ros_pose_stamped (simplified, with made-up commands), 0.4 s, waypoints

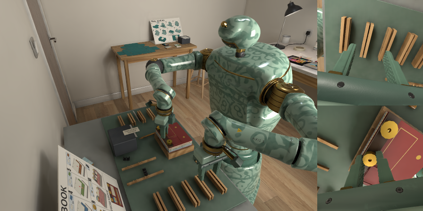R 502 0 95, 0 -1 -100, -74 -68 0, 22. L 472 289 130, 0 0 -100, 100 0 0, 50. Base. Camera 799 626 699, -33 -77 -54, -91 41 -2
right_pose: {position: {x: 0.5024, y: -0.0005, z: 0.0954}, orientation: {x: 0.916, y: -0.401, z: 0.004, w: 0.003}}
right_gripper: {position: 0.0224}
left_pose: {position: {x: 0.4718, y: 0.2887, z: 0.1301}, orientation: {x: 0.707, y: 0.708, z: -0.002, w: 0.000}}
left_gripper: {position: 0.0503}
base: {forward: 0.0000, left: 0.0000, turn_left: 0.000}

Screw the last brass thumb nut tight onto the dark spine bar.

right_pose: {position: {x: 0.5018, y: -0.0007, z: 0.0958}, orientation: {x: 0.626, y: -0.780, z: 0.003, w: 0.001}}
right_gripper: {position: 0.0000}
left_pose: {position: {x: 0.4717, y: 0.2889, z: 0.1297}, orientation: {x: 0.707, y: 0.708, z: -0.002, w: 0.000}}
base: {forward: 0.0000, left: 0.0001, turn_left: 0.000}
